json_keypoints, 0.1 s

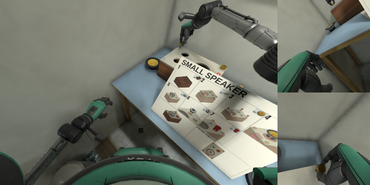R 735 -275 170, 0 -1 -100, 100 8 0, 11, tips 15 28 124, 15 61 125, 6 45 62, -10 42 56, -22 42 51. L 369 166 -6, 39 -15 -91, -84 35 -41, 46, tips 15 -17 124, 21 -77 125, 4 -77 125, -13 -77 121, -27 -79 109. Base. Head 0 50. Camera 122 -10 527, 56 1 -83, 0 -100 -1
{"right": {"points": [735.3, -274.3, 290.3, 719.5, -276.6, 170.4, 750.2, -274.2, 170.3], "thumb": [15.3, 27.6, 124.1], "index": [15.3, 61.5, 125.5], "middle": [6.3, 45.3, 62.4], "ring": [-9.9, 42.3, 56.2], "little": [-21.8, 41.9, 51.1]}, "left": {"points": [322.8, 183.5, 103.6, 341.5, 177.3, -19.2, 396.7, 154.5, 7.8], "thumb": [15.2, -16.8, 124.2], "index": [21.1, -77.3, 124.9], "middle": [3.9, -77.2, 125.5], "ring": [-12.6, -77.2, 121.5], "little": [-27.3, -79.3, 109.4]}, "base": [0.0, 0.0, 0.000], "head": [-0.002, 0.872]}

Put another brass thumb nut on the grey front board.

{"right": {"points": [734.8, -274.5, 287.7, 724.4, -276.4, 167.8, 744.3, -274.8, 167.7], "thumb": [16.9, 42.4, 120.3], "index": [17.4, 46.6, 120.6], "middle": [6.3, 45.3, 62.3], "ring": [-10.4, 41.7, 56.7], "little": [-21.5, 42.0, 51.3]}, "left": {"points": [322.7, 183.4, 103.4, 341.3, 177.1, -19.5, 396.7, 154.3, 7.7], "thumb": [15.2, -16.6, 124.2], "index": [21.2, -78.0, 125.7], "middle": [4.4, -77.6, 125.4], "ring": [-12.6, -77.3, 121.4], "little": [-27.8, -79.0, 109.0]}}
